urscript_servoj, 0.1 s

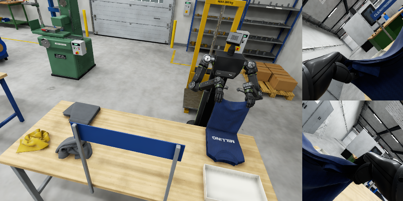R joints 33 17 -35 120 -8 -81 39, 577 -91 348, 53 0 -85, 85 0 53, 3, tips 15 33 104, 19 49 106, 3 48 105, -11 43 103, -23 44 92. L joints 32 25 -33 122 -2 -78 41, 576 131 347, 53 0 -85, -85 0 -53, 3, tips 15 -33 104, 17 -50 107, 4 -47 105, -11 -42 102, -24 -43 92. Torso joints 870. Base. Camera 1840 -468 1155, -80 -13 -58, -21 98 7
servoj([0.5713, 0.3052, -0.6137, 2.0916, -0.1467, -1.4093, 0.6825]) # right
rq_move(244) # right
set_thumb([0.015, 0.033, 0.104]) # right
set_index([0.019, 0.049, 0.106]) # right
set_middle([0.003, 0.048, 0.105]) # right
set_ring([-0.011, 0.043, 0.103]) # right
set_little([-0.023, 0.044, 0.092]) # right
servoj([0.5553, 0.4399, -0.5699, 2.1342, -0.0432, -1.3665, 0.7150]) # left
rq_move(246) # left
set_thumb([0.015, -0.033, 0.104]) # left
set_index([0.017, -0.050, 0.107]) # left
set_middle([0.004, -0.047, 0.105]) # left
set_ring([-0.011, -0.042, 0.102]) # left
set_little([-0.024, -0.043, 0.092]) # left
set_torso([0.870])
set_base([0.000, 0.000, 0.0000])

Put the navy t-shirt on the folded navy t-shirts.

servoj([0.5343, 0.2284, -0.5512, 2.0729, -0.1587, -1.4200, 0.5913]) # right
rq_move(255) # right
set_thumb([0.016, 0.052, 0.095]) # right
set_index([0.016, 0.036, 0.101]) # right
set_middle([0.004, 0.043, 0.102]) # right
set_ring([-0.011, 0.042, 0.103]) # right
servoj([0.5594, 0.4369, -0.5684, 2.1253, -0.0252, -1.3925, 0.7100]) # left
rq_move(255) # left
set_thumb([0.015, -0.054, 0.094]) # left
set_index([0.017, -0.034, 0.100]) # left
set_middle([0.003, -0.042, 0.103]) # left
set_ring([-0.010, -0.041, 0.102]) # left
